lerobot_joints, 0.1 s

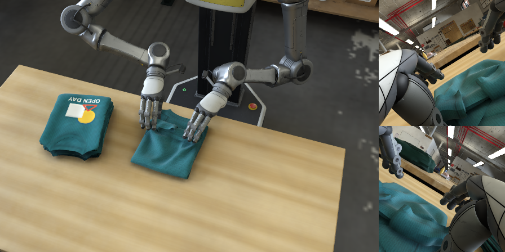R joints 43 44 -85 119 -28 -75 104, 584 -64 848, 56 17 -81, 82 7 57, 92, tips 10 -1 134, 25 106 136, 7 107 135, -12 107 132. L joints 9 19 -41 119 -25 -53 51, 586 71 849, 55 -20 -81, -81 12 -58, 92, tips 10 2 135, 25 -106 137, 6 -106 135, -12 -107 131. Torso joints 688. Base. Camera 1319 298 1908, -57 -19 -80, -31 95 0
{"right_j1.pos": 43.5, "right_j2.pos": 44.1, "right_j3.pos": -84.5, "right_j4.pos": 119.4, "right_j5.pos": -28.3, "right_j6.pos": -74.6, "right_j7.pos": 104.0, "right_grip.pos": 88, "right_thumb_x.pos": 10.0, "right_thumb_y.pos": -1.3, "right_thumb_z.pos": 134.4, "right_index_x.pos": 24.8, "right_index_y.pos": 106.3, "right_index_z.pos": 135.6, "right_middle_x.pos": 6.8, "right_middle_y.pos": 106.9, "right_middle_z.pos": 135.2, "right_ring_x.pos": -11.6, "right_ring_y.pos": 107.4, "right_ring_z.pos": 131.7, "left_j1.pos": 8.8, "left_j2.pos": 19.3, "left_j3.pos": -41.2, "left_j4.pos": 118.9, "left_j5.pos": -25.0, "left_j6.pos": -52.9, "left_j7.pos": 51.4, "left_grip.pos": 88, "left_thumb_x.pos": 9.9, "left_thumb_y.pos": 2.0, "left_thumb_z.pos": 134.6, "left_index_x.pos": 25.0, "left_index_y.pos": -105.6, "left_index_z.pos": 136.8, "left_middle_x.pos": 6.1, "left_middle_y.pos": -106.4, "left_middle_z.pos": 135.3, "left_ring_x.pos": -11.7, "left_ring_y.pos": -106.9, "left_ring_z.pos": 131.2, "t1.pos": 688.3, "forward.pos": 0.0, "left.pos": 0.0, "turn_left.pos": 0.0}

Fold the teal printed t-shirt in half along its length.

{"right_j1.pos": 43.3, "right_j2.pos": 44.1, "right_j3.pos": -84.7, "right_j4.pos": 119.1, "right_j5.pos": -28.6, "right_j6.pos": -74.4, "right_j7.pos": 104.2, "right_grip.pos": 99, "right_thumb_x.pos": 8.0, "right_thumb_y.pos": -12.4, "right_thumb_z.pos": 131.4, "right_index_x.pos": 24.7, "right_index_y.pos": 106.5, "right_index_z.pos": 135.5, "right_middle_x.pos": 6.7, "right_middle_y.pos": 106.8, "right_middle_z.pos": 135.2, "right_ring_x.pos": -11.5, "right_ring_y.pos": 107.6, "right_ring_z.pos": 131.6, "left_j1.pos": 8.6, "left_j2.pos": 19.3, "left_j3.pos": -41.2, "left_j4.pos": 118.6, "left_j5.pos": -25.3, "left_j6.pos": -52.5, "left_j7.pos": 51.5, "left_grip.pos": 97, "left_thumb_x.pos": 9.0, "left_thumb_y.pos": 10.4, "left_thumb_z.pos": 132.4, "left_index_x.pos": 25.5, "left_index_y.pos": -110.4, "left_index_z.pos": 134.6, "left_middle_x.pos": 6.0, "left_middle_y.pos": -106.2, "left_middle_z.pos": 135.6, "left_ring_x.pos": -11.6, "left_ring_y.pos": -106.9, "left_ring_z.pos": 131.1, "t1.pos": 687.8, "forward.pos": -0.1, "left.pos": 0.0, "turn_left.pos": 0.0}
